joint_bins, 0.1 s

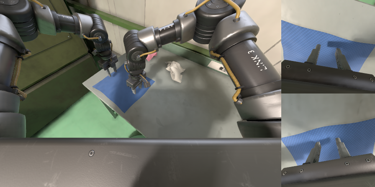R joints 105 -5 -110 99 -67 12 142, 448 22 38, 0 0 -100, -78 63 0, 43. L joints 108 17 -126 86 -60 20 30, 588 197 39, 0 0 -100, 79 -62 0, 43. Torso joints 633. Base. Head 0 58. Camera 119 1 515, 53 0 -85, 0 -100 0

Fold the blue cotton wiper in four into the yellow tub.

127 128 127 128 129 127 128 101 126 129 130 128 127 126 127 100 127 128 128 128 128 128
